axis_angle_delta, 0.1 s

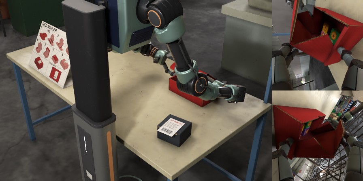R 494 -115 122, 19 94 -29, -47 35 81, 124, tips 0 -72 144, 12 69 147, -12 68 147. L 534 107 124, 30 -88 -36, -12 34 -93, 103, tips 0 61 145, 12 -59 147, -12 -59 147. Base. Camera -762 -1068 1048, 55 65 -52, 76 -65 -3

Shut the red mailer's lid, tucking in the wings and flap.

right position: -0.1 0.4 0.0; rotation: 0.80 0.33 0.49 1.0; gripper: 10.8; thumb: 0.0 0.6 0.2; index: 0.0 -0.4 0.1; middle: 0.0 0.0 0.0
left position: -0.1 -0.5 -0.1; rotation: -0.98 0.21 0.01 1.2; gripper: 10.2; thumb: 0.0 -0.2 0.0; index: 0.0 0.0 0.0; middle: 0.0 0.0 0.0
base: 0.0 0.0 0.0
